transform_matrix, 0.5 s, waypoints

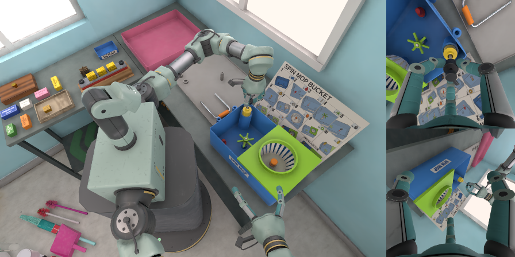R 405 -160 254, -4 85 -53, 11 53 84, 142, tips 0 -82 147, 71 41 147, -71 41 147. L 474 268 221, -1 2 -100, -43 90 2, 24, tips 0 20 146, 17 -10 146, -17 -10 146. Base. Camera 248 -305 984, -3 51 -86, 100 -6 -8
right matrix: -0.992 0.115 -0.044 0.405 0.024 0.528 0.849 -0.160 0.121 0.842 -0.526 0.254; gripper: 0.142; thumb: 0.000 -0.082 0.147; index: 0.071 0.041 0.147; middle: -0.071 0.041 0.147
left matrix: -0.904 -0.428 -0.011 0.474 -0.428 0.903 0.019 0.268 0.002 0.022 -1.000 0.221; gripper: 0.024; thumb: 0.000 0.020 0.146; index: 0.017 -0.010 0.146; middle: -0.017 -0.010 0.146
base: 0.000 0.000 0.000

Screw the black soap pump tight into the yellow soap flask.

left matrix: -0.904 -0.428 -0.009 0.473 -0.428 0.904 0.019 0.268 0.001 0.021 -1.000 0.183; gripper: 0.010; thumb: 0.000 0.006 0.140; index: 0.000 0.001 0.136; middle: 0.000 0.001 0.136
